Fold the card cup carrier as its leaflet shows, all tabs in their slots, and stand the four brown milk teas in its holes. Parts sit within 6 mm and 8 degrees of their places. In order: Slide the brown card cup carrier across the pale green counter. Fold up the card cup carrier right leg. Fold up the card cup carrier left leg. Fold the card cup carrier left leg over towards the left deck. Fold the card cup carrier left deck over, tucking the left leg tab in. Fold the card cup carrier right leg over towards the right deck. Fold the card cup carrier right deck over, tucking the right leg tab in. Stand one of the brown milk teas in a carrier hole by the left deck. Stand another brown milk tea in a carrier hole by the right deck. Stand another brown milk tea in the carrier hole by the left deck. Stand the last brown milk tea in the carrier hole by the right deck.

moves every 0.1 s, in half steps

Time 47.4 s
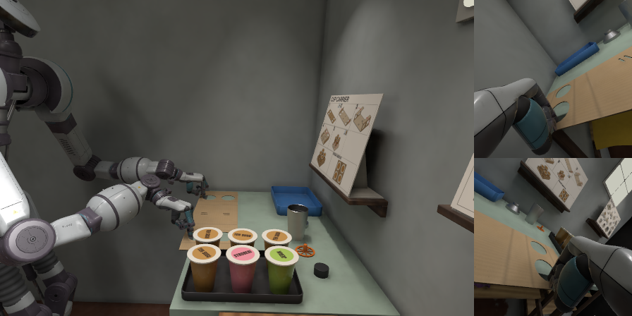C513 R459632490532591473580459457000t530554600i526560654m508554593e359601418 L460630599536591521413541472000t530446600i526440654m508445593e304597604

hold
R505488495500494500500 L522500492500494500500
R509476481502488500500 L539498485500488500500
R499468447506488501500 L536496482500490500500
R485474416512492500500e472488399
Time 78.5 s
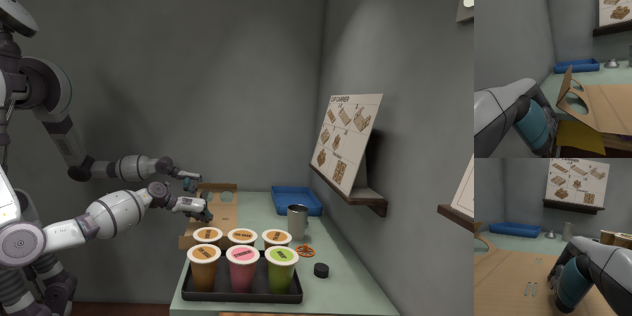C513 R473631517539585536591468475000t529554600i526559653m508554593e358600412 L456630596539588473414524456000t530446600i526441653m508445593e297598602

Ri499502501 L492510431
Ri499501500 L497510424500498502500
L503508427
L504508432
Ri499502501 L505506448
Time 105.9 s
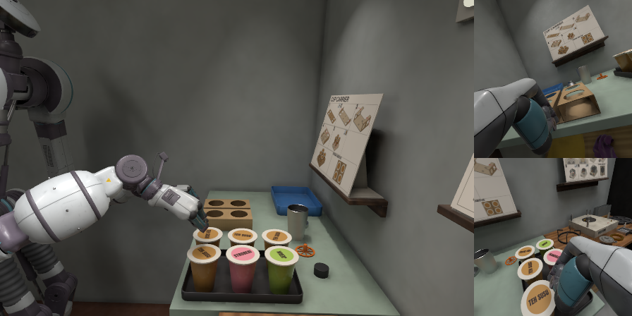C513 R480592429543579544571500430000t530554600i526560654m508554593e345583364 L456624533559580495421556475000t530446600i526440654m508445593e296613564

R510504425500502500500e481472458 L420476536504494503500
R507508438e481478468 L425472555505492505500
R506506456e484484477 L437466570505492505500
R501508470 L449464582505492505500
R501508484 L459466590505492505500
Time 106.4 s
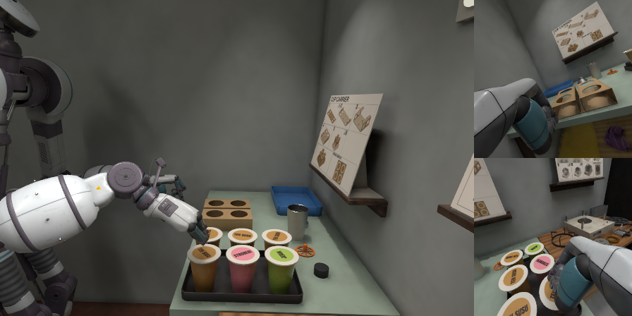C513 R481594416543579544571500430000t530554600i526560654m508554593e340578356 L440616549557582502421555473000t530446600i526440654m508445593e280609573

L471464592505492505500e479474569
L479468596507492505500e486472575
R500502502 L486468599507492505500e493470574
L490470600505492505500e494470568
L493472594504494503500e496468564
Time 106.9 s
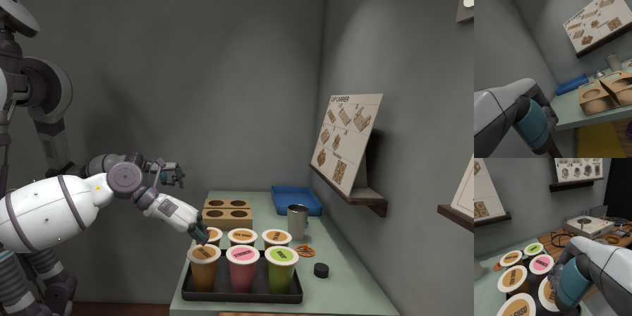C513 R481593416543579544571500430000t530554600i526560654m508554593e340577355 L435607574553584509421553470000t530446600i526440654m508445593e277602591

L495478584e493468560
L498482569502498500500e495470552
L501484553
L500492535
L499498518
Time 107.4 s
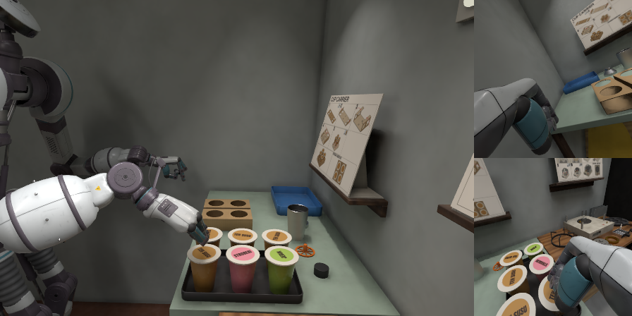C513 R481593416543579544571500430000t530554600i526560654m508554593e340578355 L435604588553584510421553470000t530446600i526440654m508445593e275595603

hold
L500500500
hold
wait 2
R498500500
R496498499
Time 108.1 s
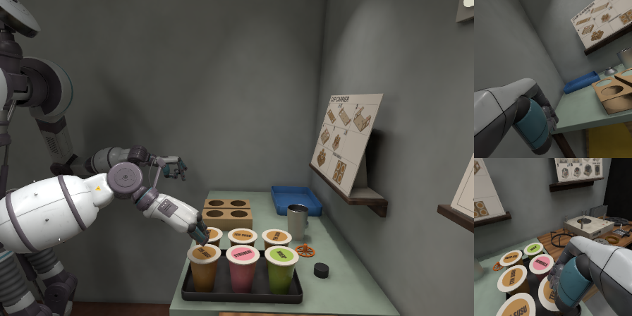C513 R481593416543579544571500430000t530554600i526560654m508554593e340578355 L435603588553584510421553470000t530446600i526440654m508445593e275594603

R496496499
hold
R500500500
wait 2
Rt500501502i500502501
Rt499499518i499518504m500501511
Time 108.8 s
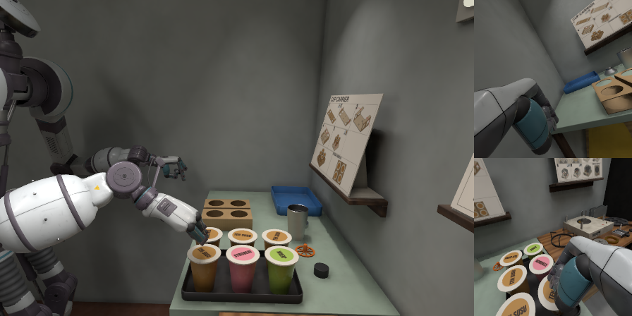C513 R481593416543579544571500430000t530554600i526560654m508554593e340577355 L435603588553584510421553470000t530446600i526440654m508445593e275594603

Rt496480544i499537505m499511535
Rt493446550i503558500m498544555
Rt494439534i504545498m498570547
Rt496453510i505533494m499562524
Rt499477498i503515497m499532506
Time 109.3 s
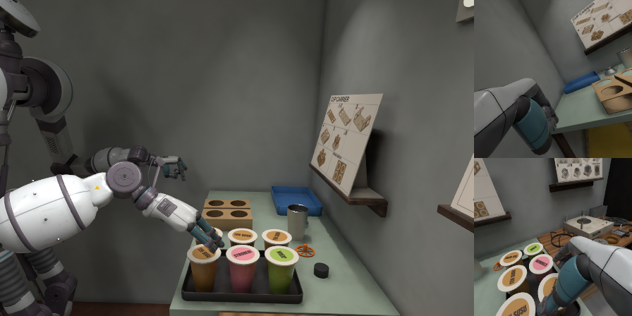C513 R481593416543579544571500430104t522495654i529622656m506617655e340577355 L435603588553584510421553470000t530446600i526440654m508445593e275594603

Rt499491498m500513500
hold
hold
R504516501t500503501i500496501m500499499
R506534501t500504502i500495502m500500499
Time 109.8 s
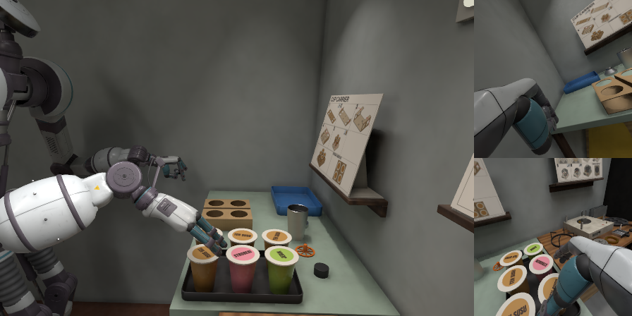C513 R481593416543579544571500430119t521487652i530630653m506630655e340578355 L435603588553584510421553470000t530446600i526440654m508445593e275594603

R504554501t500508502i500493502m500498500
R502558500t500501500i500499500m500498500e486514510
R500560500
R500552500
R498540502m500499500
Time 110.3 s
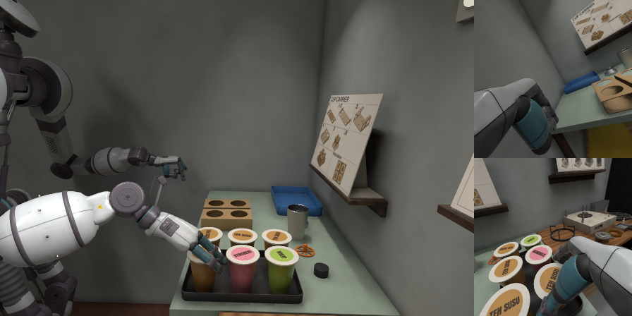C513 R482607416543579544571500430115t521491653i530625654m506627654e337581358 L435603588553584510421553470000t530446600i526440654m508445593e275594603

R498528500
R500516500
R500512500
hold
hold
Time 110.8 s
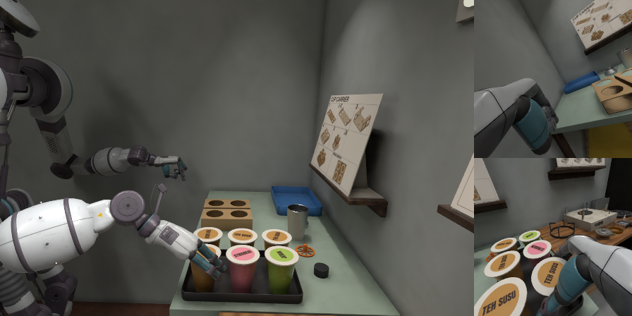C513 R481612416543579544571500430115t521491653i530626654m506626654e336583360 L435603588553584510421553470000t530446600i526440654m508445593e275594603

hold
hold
hold
Rt500505500i500495500m500496500
Rt500508500i500492500m500493500
Rt500511500i500490500m500490500
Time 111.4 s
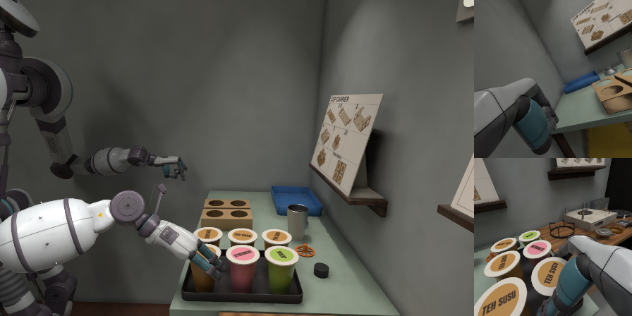C513 R482612416543579544571500430106t521495653i530621655m506623654e336583360 L435603588553584510421553470000t530446600i526440654m508445593e275594603

Rt500511500i500490500m500489500
Rt500511500i500490500m500489500
Rt500511500i500489500m500489500
Rt500511500i500489500m500489500
Rt500500501i500502500m500489500
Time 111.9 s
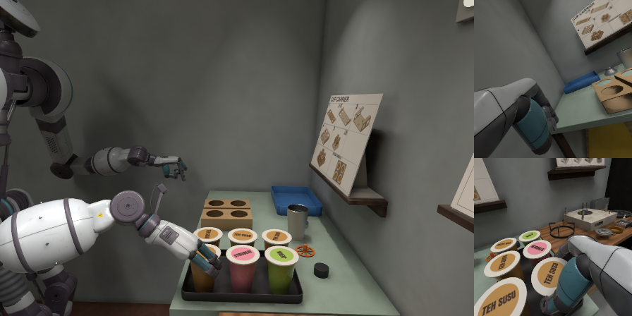C513 R482612416543579544571500430076t521510653i530607654m506606654e336583360 L435603588553584510421553470000t530446600i526440654m508445593e275594603

Rt500505500i500497500m500501500
Rt501512500i499492500m500502500
Rt501519499i499487500m500501499
Rt501516499m500498499
Rt501517499i500486500m500495500
Rm500495500
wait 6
R500498500
hold
hold
hold
R500492500
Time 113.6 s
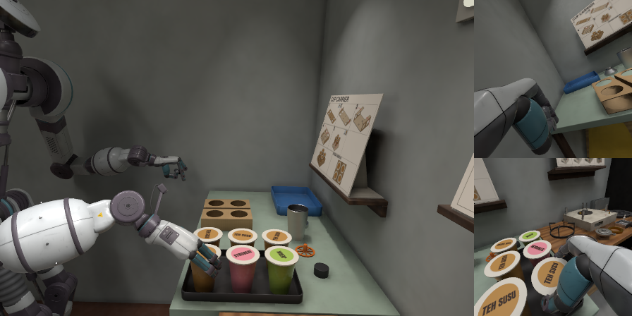C513 R482612416543579544571500430072t521512653i530606654m506604654e336583360 L435603588553584510421553470000t530446600i526440654m508445593e275594603

R500480500
R500458500e510484488
R500434500t503517499e518476481
R500410500e524472480
R499396504e531472483
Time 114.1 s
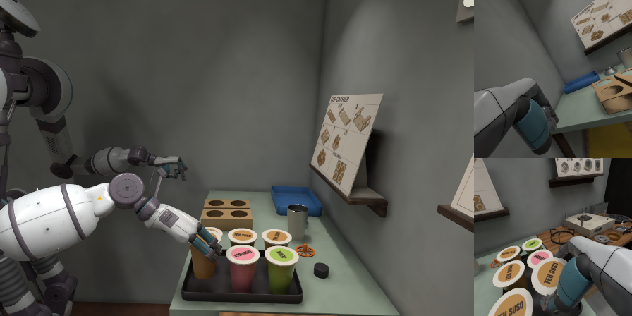C513 R482598416544579544571500429072t521512653i530606654m506603654e339579357 L435604588553584510421553470000t530446600i526440654m508445593e275594603

R503388515e540474491
R505390527e552478503
R510406548e561488521
R515422572e572500541
R520444593e576510561
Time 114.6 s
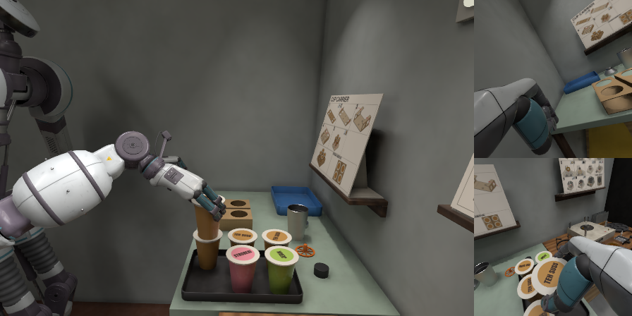C513 R484574427544579544571500429072t521512653i530606654m506603654e351576360 L435603588553584511421553470000t530446600i526440654m508445593e275594603

R522462606e576516573
R523474608e573516580
R523482610e568514584
R523486610e564512585
R523486610e562508586
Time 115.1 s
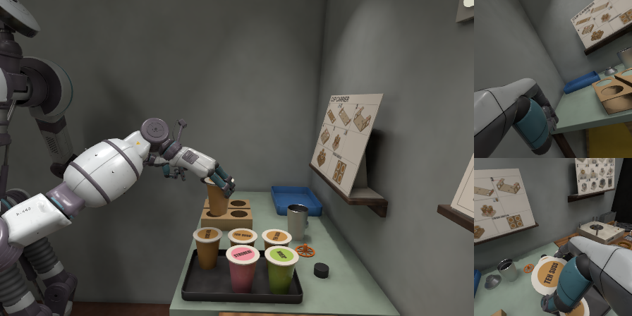C513 R490569454543579544571500429072t521512653i530606654m506603654e369579379 L435603588553584511421553470000t530446600i526440654m508445593e275595603

R523492610e557508588
R523494610e553504589
R521496609e549502588
R521496609e545498587
R521502609500502500500e541496589
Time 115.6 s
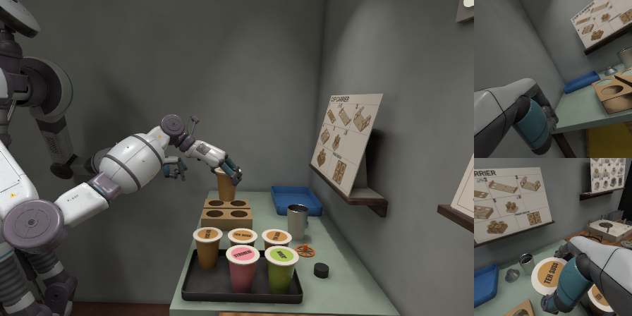C513 R497569482543579544571501429072t521512653i530606654m506603654e382581401 L435604588553584511421553469000t530446600i526440654m508445593e275595603

R521504609e537494590
R521506609e533492589
R519512609e529494587
R519516609e525492586
R519520607e521490585
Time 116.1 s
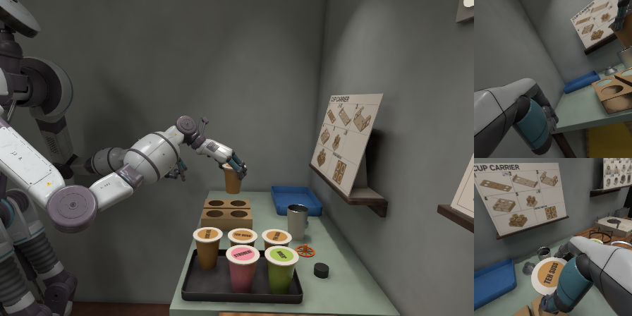C513 R502573509543579543570501429072t521512653i530606654m506603654e391579423 L435604588553584511421553469000t530446600i526440654m508445593e275595603

R520524605e515488584
R518530605e511488583
R514540600e506492580
R513548598e502492578
R509554583e498494567
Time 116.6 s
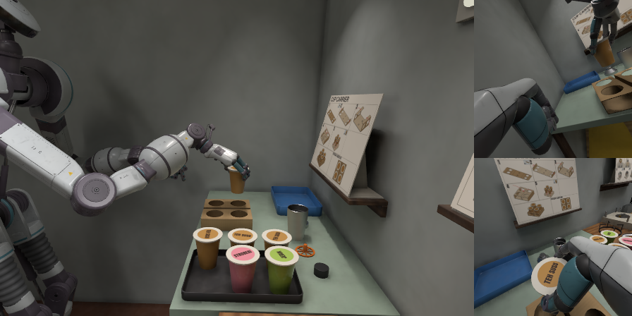C513 R507582535543579543570501429072t521512653i530606654m506603654e394576444 L435604588553584510421553469000t530446600i526440654m508445593e275595603

R506556568e507486540
R504550547e511484516
R501542529e514484502
R499528514e509490497
Re505494495
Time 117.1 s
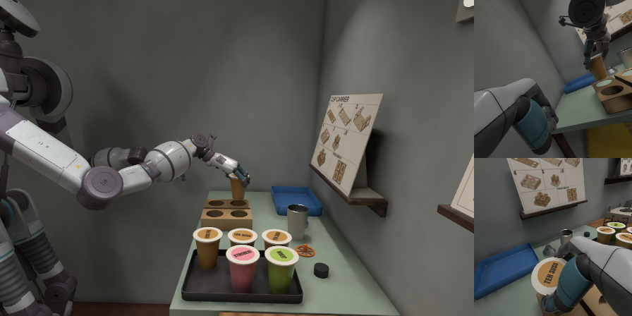C513 R508593544544579543570500429072t521512653i530606654m506603654e396572450 L435603588553584510421553470000t530446600i526440654m508445593e275594603

hold
hold
hold
R498510502500500498500
R497520504501500496500 L500500500
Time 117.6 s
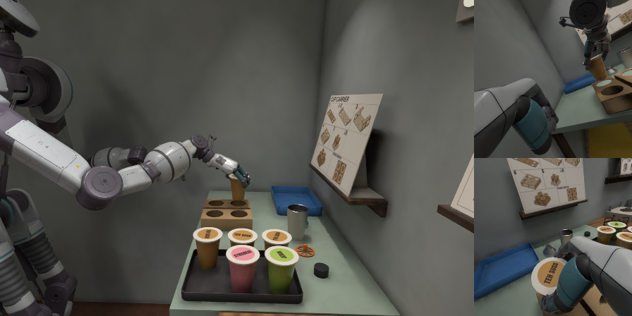C513 R508594544544579543570500429072t521512653i530606654m506603654e396572450 L435603588553584510421553470000t530446600i526440654m508445593e275594603

R497532504
R500536502
R498544502
R498550500e490512500
R498546500e492510499
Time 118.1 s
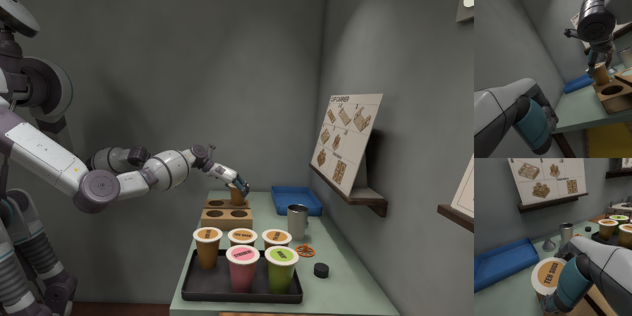C513 R508604545545578544570500429072t521512653i530606654m506603654e393575451 L435604588553584510421553470000t530446600i526440654m508445593e275594603

R500538498e494506499
R498530500e498502498
R498520500e505494493
R498514500e510490490
R498508500e512490490
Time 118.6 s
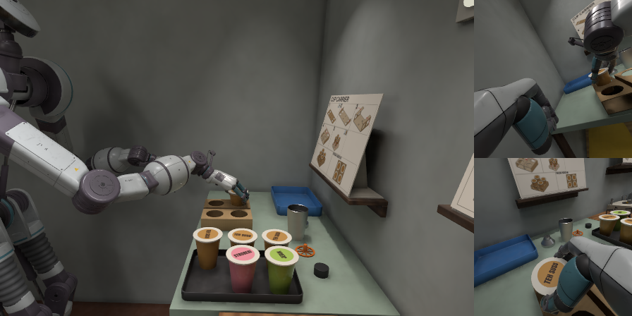C513 R508612545545578544570499429072t521512653i530606654m506603654e394575450 L435604588553584510421553470000t530446600i526440654m508445593e275594603

R500502498e509492494
hold
hold
hold
hold
R500498500t501509500i500493500m500498500
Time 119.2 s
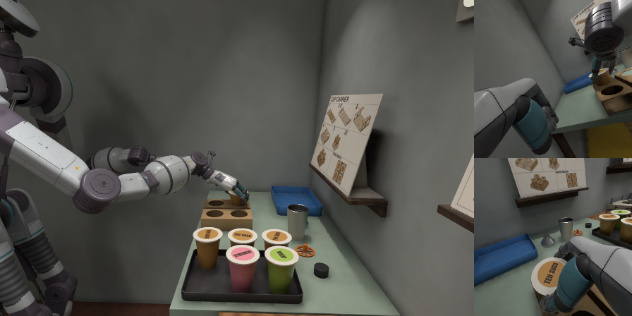C513 R508612545545578544570499429073t521511653i530606654m506603654e395574449 L435604588553584510421553470000t530446600i526440654m508445593e275594603

Rt501500500i500499500m500499500
Rt500499500i500501500m500501500
R498498500
Rt501500500i500501500m500502500
Rt501500500i500501500m500502500
Rt500496500i500504500m500505500
Rt500491500i500508500m500509500
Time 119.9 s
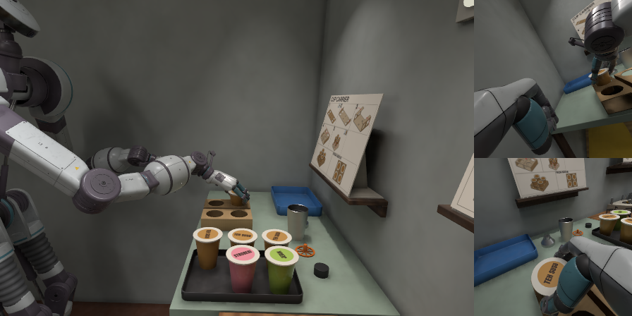C513 R508612545545578544570499429082t521507653i530611654m506608654e395574449 L435604588553584510421553470000t530446600i526440654m508445593e275594603

Rt500488500i500512500m500511500
Rt500489500i500511500m500511500
Rt500492500i500506500m500509500
Ri500501500
hold
hold
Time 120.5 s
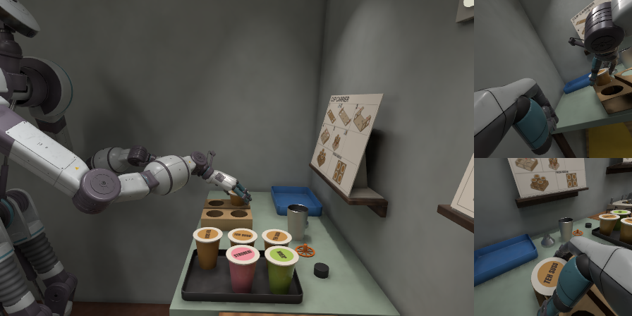C513 R508612545545578544570499429108t521494653i530623654m506622654e395574449 L435604588553584510421553470000t530446600i526440654m508445593e275594603

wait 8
R500494500
R500484498
R498464489
R494444475
R489436451500498500500e508498443
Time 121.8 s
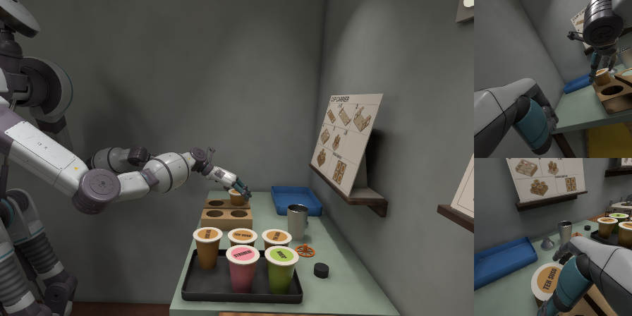C513 R507606543545578544570499429108t521493653i530622654m506622654e395574446 L435604588553584510421553470000t530446600i526440654m508445593e275594603

R483440426e505500418
R479452405500498502500e498506400
R474462396e488510396
R473474391500496502500e481512393
R473480391e477508392
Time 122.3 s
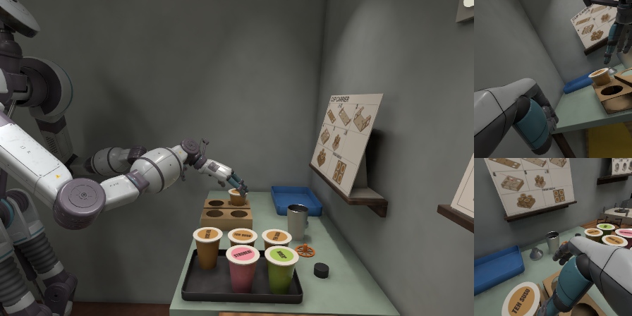C513 R501594521544578544571500430108t521493653i530622654m506622654e394576423 L435604588553584510421553470000t530446600i526440654m508445593e275594603

R475486390500496502500e473504393
R474492387e468502395
R474494387e464500394
R474498387500498502500e460496395
R474500387e456492396
